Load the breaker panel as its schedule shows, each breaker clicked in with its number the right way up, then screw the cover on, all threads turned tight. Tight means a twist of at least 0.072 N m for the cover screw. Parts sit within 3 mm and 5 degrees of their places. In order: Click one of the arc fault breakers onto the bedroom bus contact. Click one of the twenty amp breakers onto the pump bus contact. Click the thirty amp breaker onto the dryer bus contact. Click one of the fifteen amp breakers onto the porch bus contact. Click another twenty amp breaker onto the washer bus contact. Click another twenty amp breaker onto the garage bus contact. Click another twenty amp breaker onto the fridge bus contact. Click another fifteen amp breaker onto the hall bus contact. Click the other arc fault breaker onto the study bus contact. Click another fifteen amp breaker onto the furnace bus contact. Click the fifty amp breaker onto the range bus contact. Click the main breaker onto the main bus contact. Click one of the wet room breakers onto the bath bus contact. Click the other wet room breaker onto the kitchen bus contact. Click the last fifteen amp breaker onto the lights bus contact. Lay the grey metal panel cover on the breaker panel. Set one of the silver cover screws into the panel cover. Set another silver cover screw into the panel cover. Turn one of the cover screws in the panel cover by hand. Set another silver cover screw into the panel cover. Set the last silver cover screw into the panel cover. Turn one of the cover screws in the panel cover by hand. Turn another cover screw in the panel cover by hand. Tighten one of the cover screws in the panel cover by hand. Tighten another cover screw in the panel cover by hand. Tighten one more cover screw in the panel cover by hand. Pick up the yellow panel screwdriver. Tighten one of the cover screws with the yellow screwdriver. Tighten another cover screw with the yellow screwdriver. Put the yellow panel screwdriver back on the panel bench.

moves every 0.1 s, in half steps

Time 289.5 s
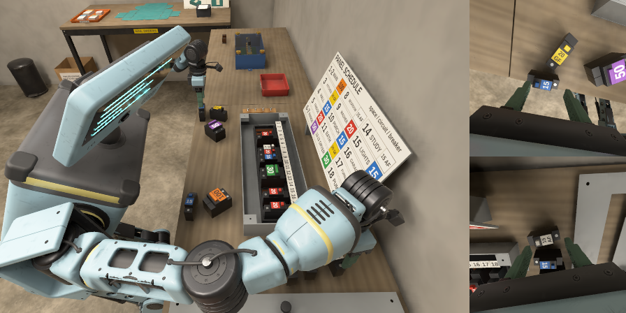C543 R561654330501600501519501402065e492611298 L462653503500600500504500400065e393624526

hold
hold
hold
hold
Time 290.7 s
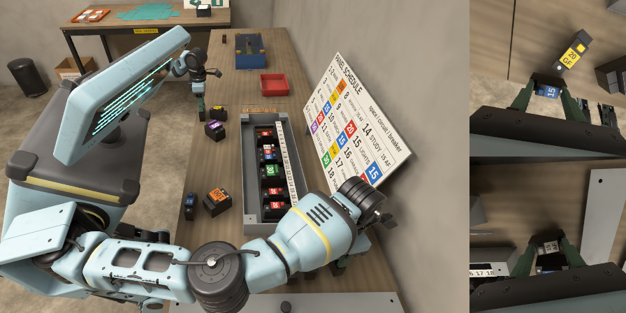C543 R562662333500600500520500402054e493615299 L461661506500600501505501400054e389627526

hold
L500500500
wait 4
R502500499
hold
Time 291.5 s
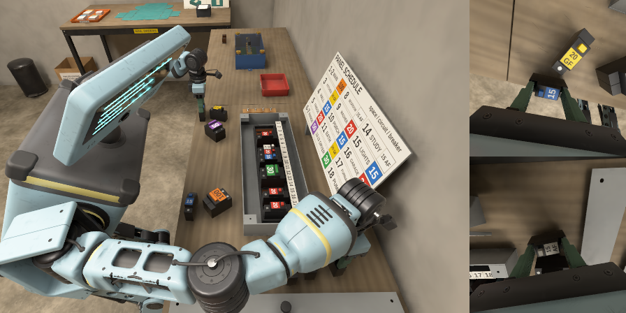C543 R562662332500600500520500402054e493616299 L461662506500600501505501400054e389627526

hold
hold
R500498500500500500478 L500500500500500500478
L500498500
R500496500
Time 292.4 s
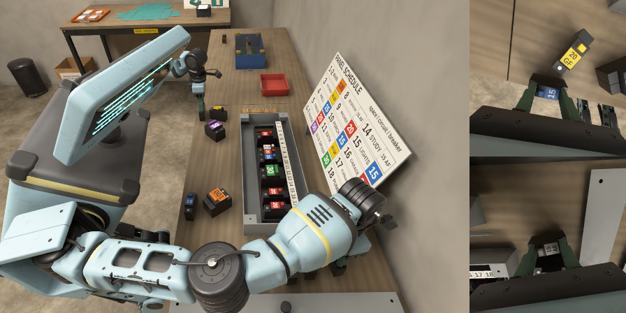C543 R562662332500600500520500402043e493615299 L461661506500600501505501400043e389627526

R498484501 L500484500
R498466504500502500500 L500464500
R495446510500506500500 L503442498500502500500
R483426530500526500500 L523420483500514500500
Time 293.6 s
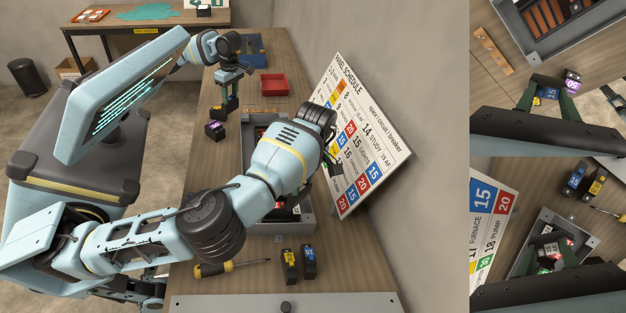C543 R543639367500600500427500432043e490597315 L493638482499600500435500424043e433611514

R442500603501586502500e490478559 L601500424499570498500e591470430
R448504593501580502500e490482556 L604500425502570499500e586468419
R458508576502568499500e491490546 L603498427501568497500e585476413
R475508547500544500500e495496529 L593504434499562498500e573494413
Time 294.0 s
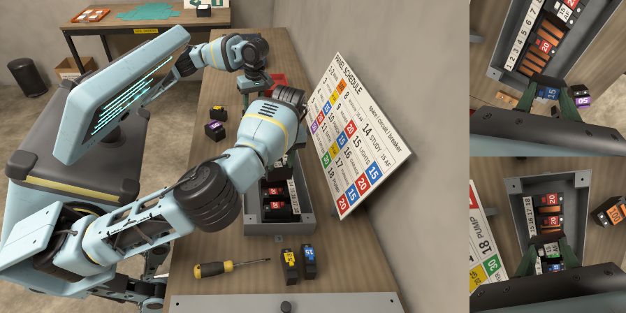C543 R531639390500600500400500491043e488593327 L518638464499600500404499472043e452605498

R490504518500518500500e498498511 L576510444499554498500e559500425
L547508465501534497500
L519504488502514499500
L503500501
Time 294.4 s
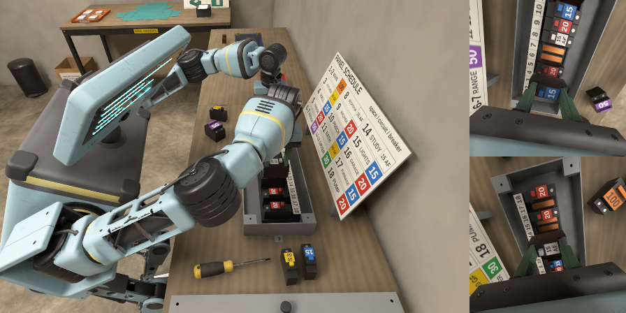C543 R530640392500600500400500499043e488593328 L529640455500600500400500499043e461605486

hold
hold
hold
R497530499500502500500 L498504504499498498500
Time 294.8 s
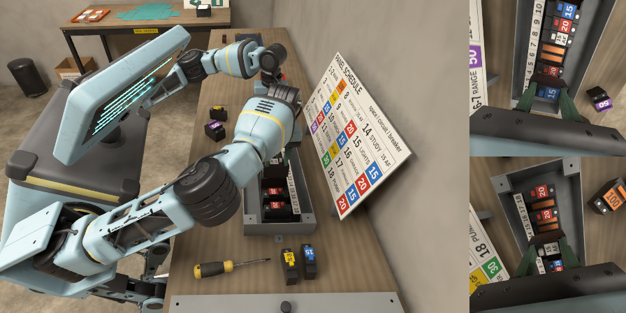C543 R530640392500600500400500499043e488593328 L529640456500600500400500499043e461605486

R496560498498504501500 L497512507
R498574497 L499532506
R500566500 L498552501
R500554500e507518496 L498564501
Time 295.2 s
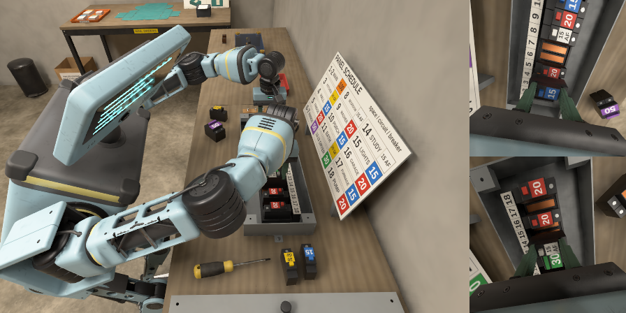C543 R529655392500600499400500500043e491599326 L528648457501600500400501498043e460609489

R498540501 L498564501
R498530501 L499552498
R499528498 L500538500
R499534498 L500532500
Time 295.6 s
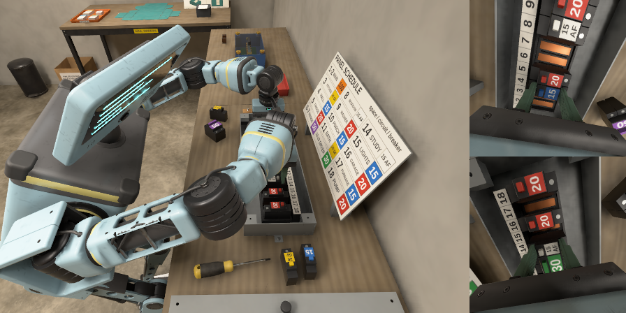C543 R529659392500600499400500500043e491601326 L528658457501600500400501498043e460615492

R499540498 L502532499e498506504
R499520498 L502538499e498508504
R499498498 L502542499499500503500e499518506
R499494498 L500522500e498508504
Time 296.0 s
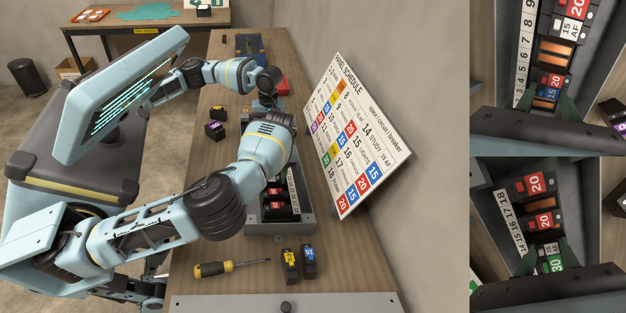C543 R529659392501600499400501500043e491601326 L528659457501600500400501498043e460615492

L500500500
L500496500
hold
hold
R499498498499500503522 L499498498500500500522
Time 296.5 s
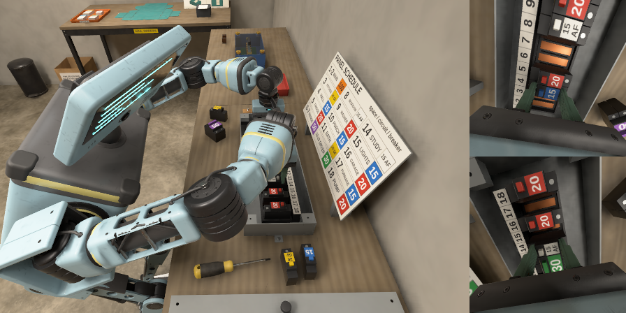C543 R529659392501600499400501500043e491601325 L528659457501600500400501498043e460614492

R499500498 L499500498
R499502498 L502502499
R497504499 L502504499
hold
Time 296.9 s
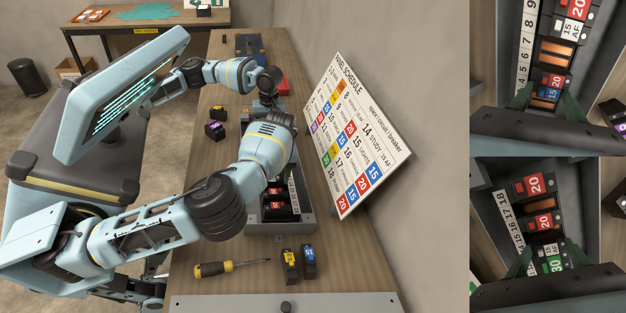C543 R529659392500600499400500500065e491601325 L529659457502600500400502498064e460614492

R501496497500498500500 L497496499
R505470485500490500500 L491466501501496502500
R509446466500478500500 L483432504500486500500
R518452432500452500500e494482447 L459434510500452500500
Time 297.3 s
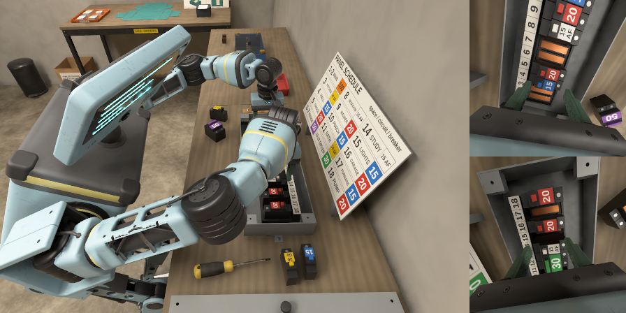C543 R530653388500600499400500492065e491599323 L527652457501600500400501494065e459611492

R527474400500428500500e497496421 L433456517500418500500e454470546
R532492382500416500500e498508407 L420478523500402500500e438466556
R533498380500414500500e494516409 L415492523498398501500e434472556
R531500381500414500500e490518414 L414500521498398501500e435488554
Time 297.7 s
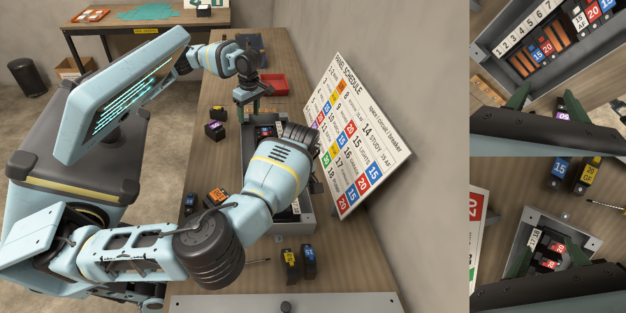C543 R536650365500600500420500439065e490600304 L511645461501600500425501434065e447605503

R532500382500412500500e487520420 L414502521498396501500e437498550
R533500384499414498500e485520429 L416500520499398503500e439506546
R531504388499418498500e484518437 L417502522499400503500
R525512406500426500500 L417506522499400503500
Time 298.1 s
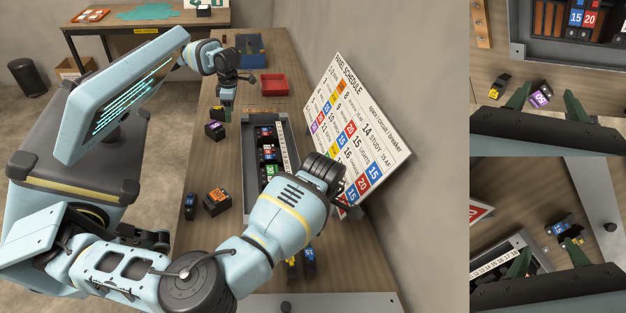C543 R543650340500600500471500404065e487604288 L493646465501600500490500400065e434606513

R519520426500438500500 L417512522501398502500
R512518459497462499500 L429530519501400502500
R505508485497486499500 L445544514500408500500
L469536508498440501500e471512514
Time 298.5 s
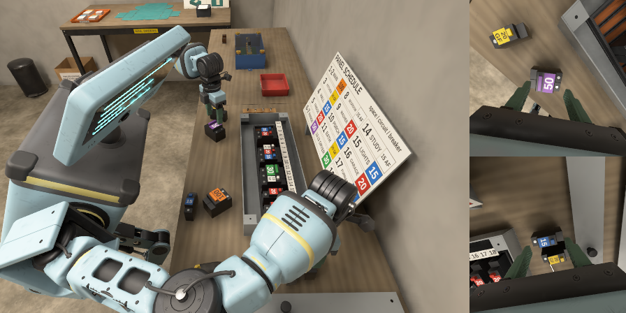C543 R545653330500600500501500400065e485607283 L478651469501600500558500419065e421610520

hold
L499500498
hold
R501504502500500500489 L500502500500500500489
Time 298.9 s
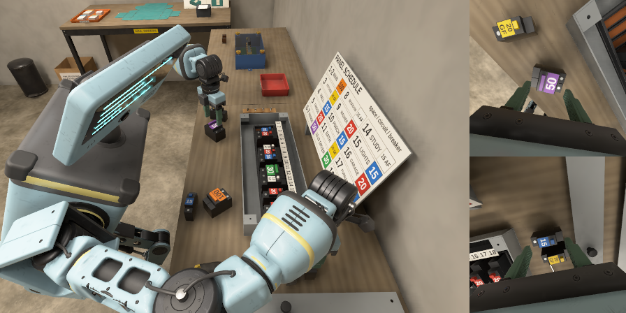C543 R545653330500600500501500400065e485607283 L477653470500600500566500425065e420610520

R499522503 L502520503
R498544501 L503542505
R498546501 L502544503
R500532500 L501532502
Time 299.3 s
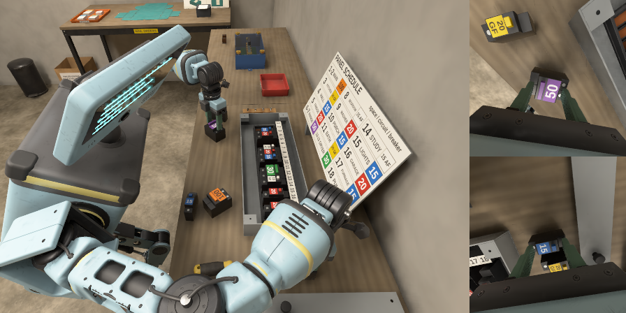C543 R545661330500600499501499400054e486610282 L477660470500600500566500425054e420613521

R500516500 L500516500502500499500
hold
L500500500
hold
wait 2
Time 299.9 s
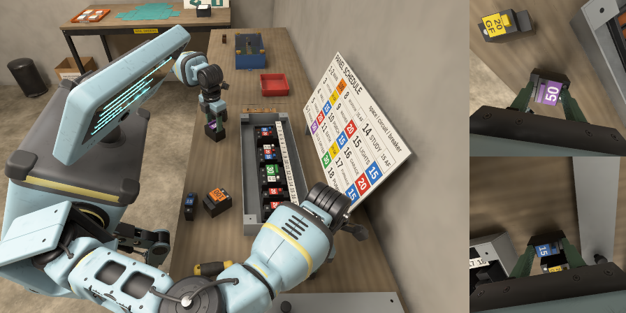C543 R545662330500600499501499400054e486611282 L477662470500600500566500425054e420614521

R501500502500500500478 L500498500500500500478
R501498502
L500498500
R500496500 L500496500
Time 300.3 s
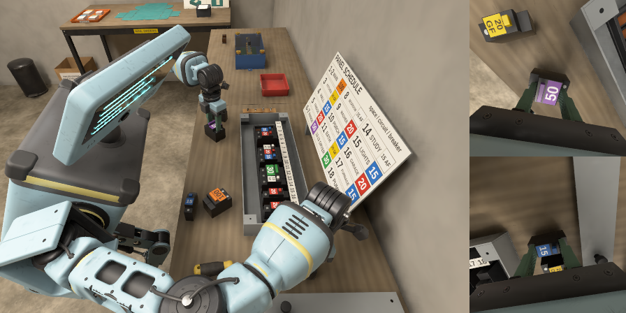C543 R545662331500600499501499400043e486611282 L477661470500600500566500425044e419614521

hold
R499494498 L500494500
R499492498 L500492500
R498484501 L502484499
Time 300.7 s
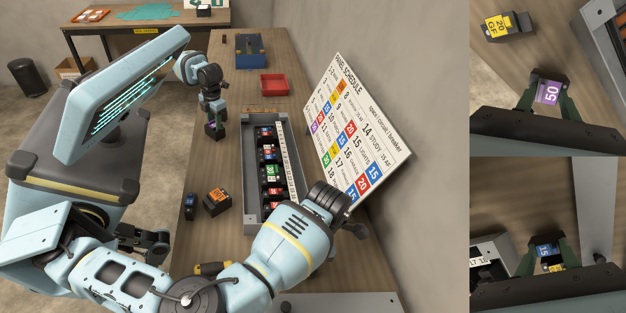C543 R545661330500600499501499400043e486611282 L477660470500600500566500425043e419613521

R499468503500498500500 L505464497500504500500
R498450508500492500500e498474511 L510442494500514500500
R492428521500470500500e498464520 L531422482500542500500e534458476
R485414540500446500500e500460531 L554418470500574500500
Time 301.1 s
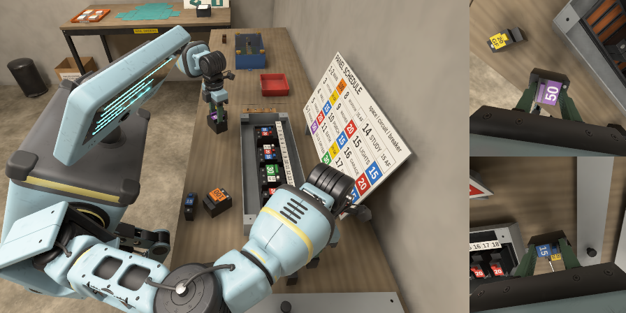C543 R544651333500600500510500401043e486606284 L480650469500600500555500416043e423608518

R478424562500426500500e506468539 L571434459500594500500
R471450578500412500500e511482543 L578460455500602500500
R466474588500406500500e513488546 L581478453500604500500
R465488594500406500500e513492551 L583488452500606500500
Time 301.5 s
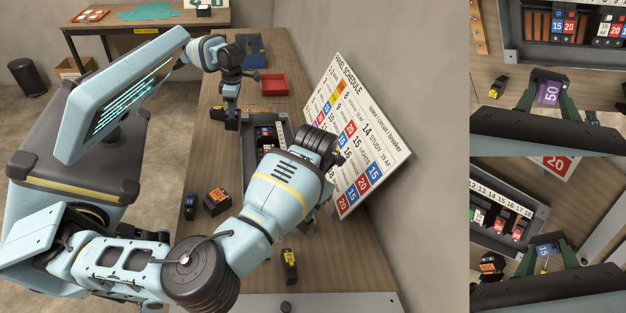C543 R538639351500600500572500431043e488601293 L498639458500600500476500403043e439602508

R463496595500406500500e515500554 L583494452500606500500
R465500594500408500500e514502555 L583500452500606500500
R469506581500418500500e511502550 L583502452500604500500
R474510567502432499500 L581500453499600498500
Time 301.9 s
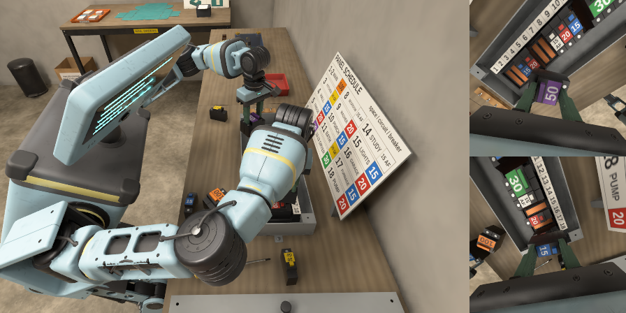C543 R531640370500600500599500488043e490601305 L516639448499600500415500448043e455602493

R484510539500458500500 L578502455499598498500
R495502515500484500500 L570506460499590498500
L543506475500558500500e526504455
L516502492502522499500e506498484
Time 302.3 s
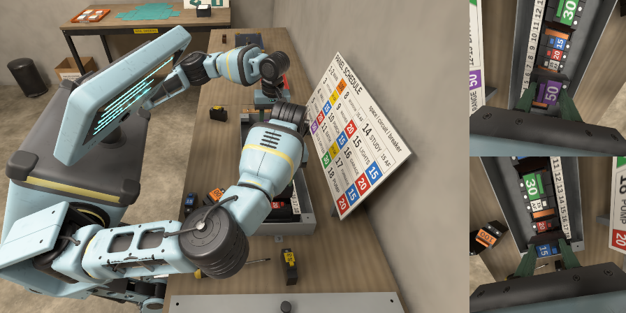C543 R530640373500600500600500501043e491602309 L528640441499600500400499496043e465605480

L501498502501504497500e500498500
Le498498504
hold
hold
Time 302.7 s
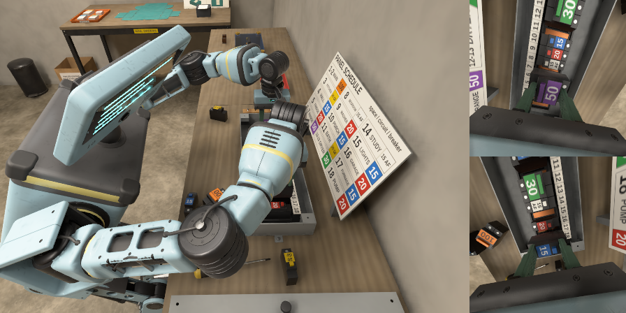C543 R530640373500600500600500500043e491602308 L528640441500600500400500498043e464604480

R499532498 L500528500498500501500
R497562499500498500500 L500558500
R498574501 L502572499
R500566500e506528491 L502566499
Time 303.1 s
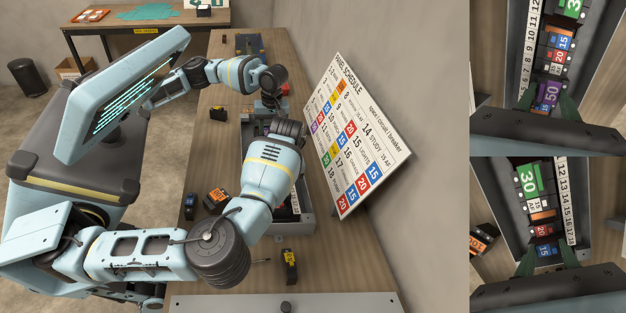C543 R529651373500600500600500501043e493607306 L528650441500600499400500498043e465610482

R499552498e505518497 L497552499
R499540498 L497538499
R499534498 L499530498
R499530498 L499530498e499512506
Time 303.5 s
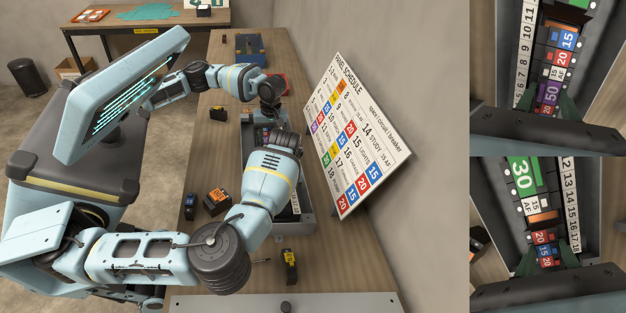C543 R529659373500600500600500501043e494611306 L528658441501600499400501498043e465614484

R499536498 L499536498e499514506
R499540498 L500540500e499516506
R501520497 L499520498e502504499
R501500497 L501500497
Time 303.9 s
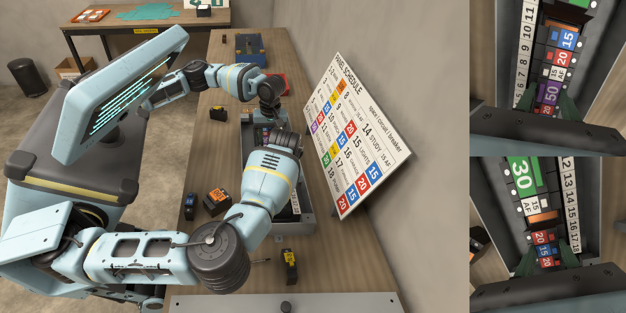C543 R529659373500600500600500501043e494611306 L528658441502600499400502498043e465613484

R501494497 L499494498
hold
hold
R500498496500500500522 L499498498499502503522
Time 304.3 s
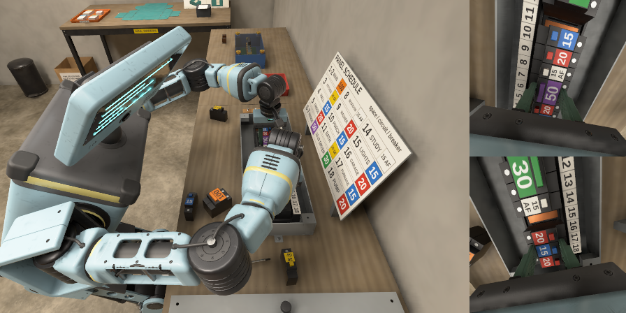C543 R529659373500600500600500501043e494611306 L528658441502600499400502498045e465613484

R500500496 L499500498
R499502498 L499504498
R500504500 L499506498499500503500
L500504500
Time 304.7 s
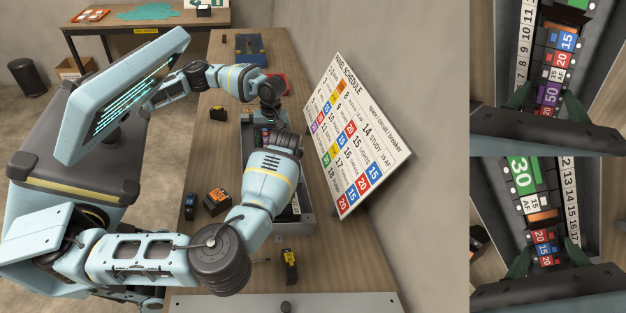C543 R529659373500600500600500501065e493611305 L528659440500600499400500499065e465613484

R499496498500502500500 L500494500
R501472487500512500500 L495464492500498500500
R503446467500528500500e488468477 L483436477500494500500
R504450436500558500500e481468451 L461436446500484500500
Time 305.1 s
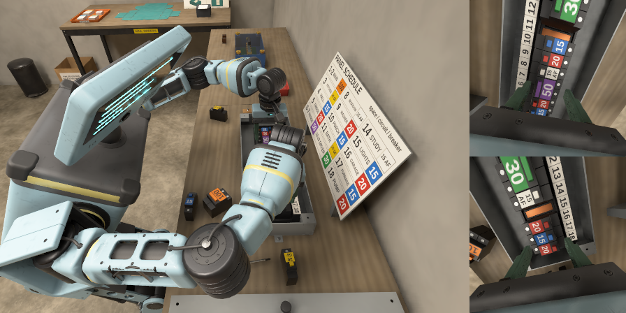C543 R530652368500600499599500486065e492608303 L526650437500600498400500495065e465610483

R506472406500584500500e477484427 L442456416501476502500
R510492392500596500500e472496416 L432478401503472501500
R510496392500600500500e467494419 L430492398502472499500
R508500393501600502500e466498424 L425500396500472500500
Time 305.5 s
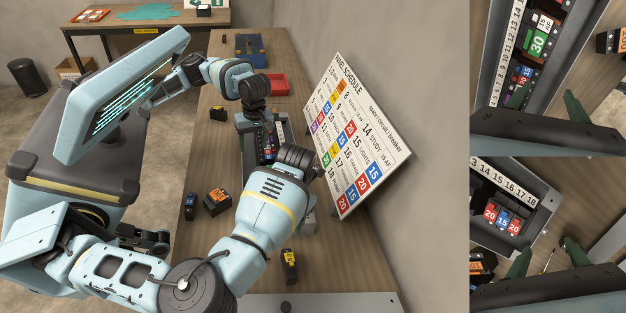C543 R531650345500600500566500425065e487605287 L511646416501600500403501475065e466604478

R508502398501598502500e464504428 L426500398498470501500
R509514409500590500500e471508443 L427500397498470501500
R506524427500576500500e475512454 L427502397501470502500
R503518460500544500500 L428504399500472500500
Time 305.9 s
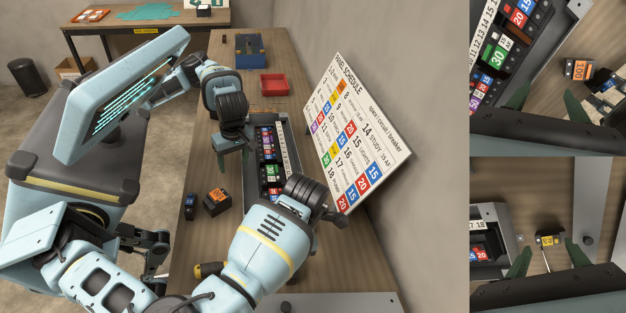C543 R533653328500600500511500401065e480607273 L495646394500600500411500455065e468600467

R500506486 L432512404500472500500e509478433
R500500500498502501500 L446530426500474500500
L462544448500480500500
L481534474498488501500
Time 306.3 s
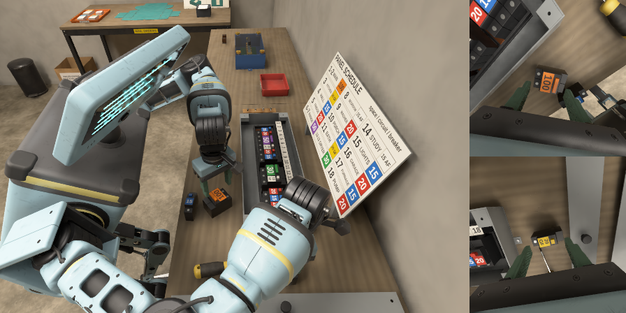C543 R533654327500600500508500400065e479607273 L485652379500600500419501441065e470598455

hold
hold
hold
R498524501500498500489 L500522500500502500489
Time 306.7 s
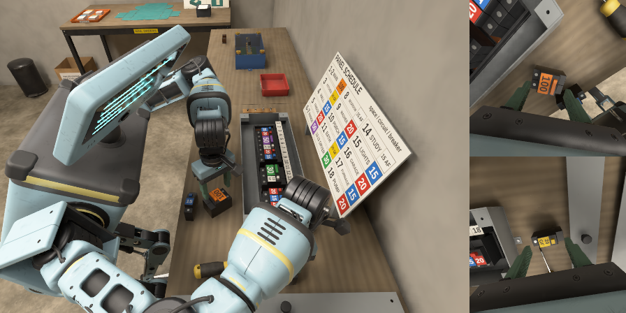C543 R533654327500600500508500400065e479607273 L485653379500600500420500440065e471599455

R497544502 L499542498
R498546501 L499544498
R500530500 L500530500
R500516500 L498516501
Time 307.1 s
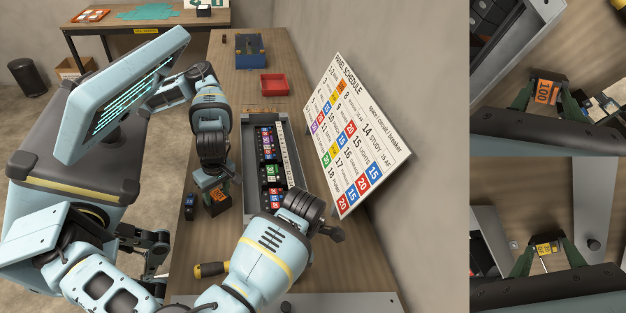C543 R532662327500600500509500400054e480611272 L484661379500600500420500441054e472603455

hold
hold
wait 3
R500498500502500499478 L500498500500500500478
hold
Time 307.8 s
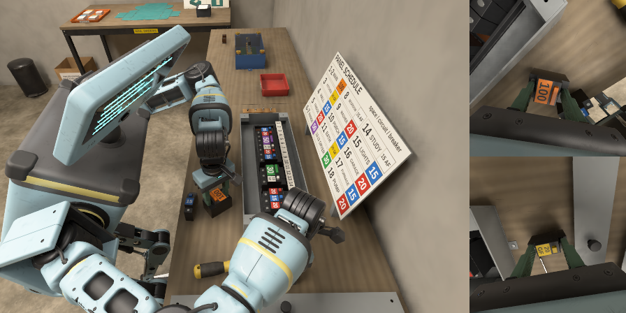C543 R532662327500600500509500400051e480611271 L484661379500600500420500441053e472603455

R500498500 L500498500
R500496500 L500496500
hold
R500496500 L500494500
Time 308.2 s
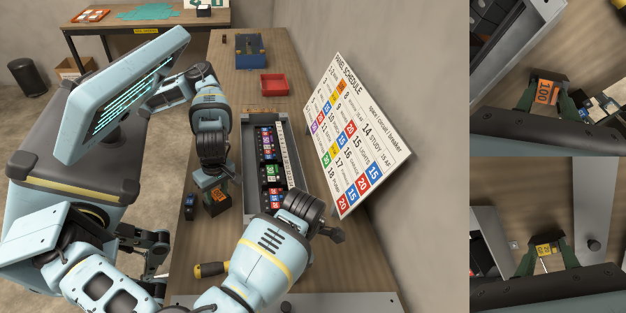C543 R532662327500600500509500400043e480611271 L484661379500600500420500441044e472603455

R498492501 L500490500
R498484501 L500482500e494484499
R500464500 L503464505498498501500
R500440504499498498500e501472513 L507442515500490500500
